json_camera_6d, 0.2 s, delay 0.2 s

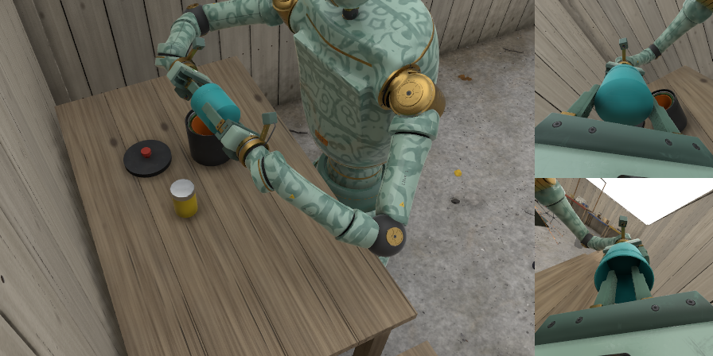R -134 -176 1213, 53 64 -56, -58 -20 -79, 27. L -106 -144 1185, -54 -63 55, 56 21 80, 81. Base. Camera 1090, 0 -65 -76
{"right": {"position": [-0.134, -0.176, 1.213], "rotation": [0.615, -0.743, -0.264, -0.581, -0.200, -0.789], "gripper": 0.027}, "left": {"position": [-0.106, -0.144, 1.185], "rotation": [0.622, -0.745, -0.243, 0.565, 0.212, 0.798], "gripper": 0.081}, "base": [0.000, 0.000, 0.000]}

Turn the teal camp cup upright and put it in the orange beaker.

{"right": {"position": [-0.128, -0.169, 1.207], "rotation": [0.615, -0.743, -0.265, -0.582, -0.201, -0.788], "gripper": 0.027}, "left": {"position": [-0.112, -0.150, 1.191], "rotation": [0.622, -0.745, -0.243, 0.565, 0.211, 0.798], "gripper": 0.071}, "base": [0.000, 0.000, 0.000]}
